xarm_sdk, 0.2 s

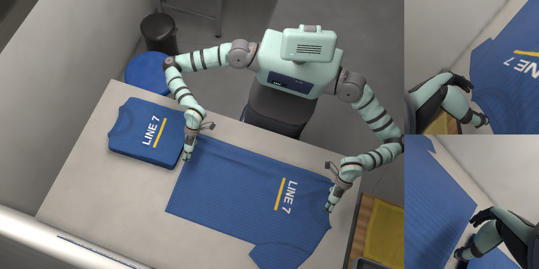R 509 -304 95, 2 0 -100, 100 0 2, 60, tips 13 3 105, 17 75 105, 4 76 106. L 507 306 96, 1 1 -100, -100 0 -1, 61, tips 12 -3 104, 18 -76 105, 4 -76 105. Base. Camera 975 -47 1546, -36 -15 -92, -36 93 -2
right.set_servo_cartesian([508.8, -303.8, 95.1, 179.1, 0.1, 89.9])
right.set_gripper_position(634)
right.move_thumb(12.7, 3.1, 104.6)
right.move_index(17.5, 75.4, 105.2)
right.move_middle(3.5, 76.0, 105.5)
left.set_servo_cartesian([506.7, 305.7, 95.7, -179.3, 0.4, -90.0])
left.set_gripper_position(638)
left.move_thumb(12.2, -2.6, 104.3)
left.move_index(17.9, -75.6, 105.1)
left.move_middle(3.7, -75.8, 105.2)
base.move(0.0, 0.0, 0.0)

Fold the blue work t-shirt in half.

right.set_servo_cartesian([544.7, -302.5, 91.4, 179.2, 0.1, 89.9])
right.set_gripper_position(639)
right.move_thumb(12.8, 2.9, 104.9)
right.move_index(17.5, 75.3, 105.2)
left.set_servo_cartesian([539.0, 306.2, 93.0, -179.3, 0.4, -90.0])
left.set_gripper_position(642)
left.move_thumb(13.1, -2.1, 104.0)
left.move_index(17.9, -75.5, 105.1)
left.move_middle(3.9, -76.2, 105.2)
base.move(-0.1, 0.0, 0.0)
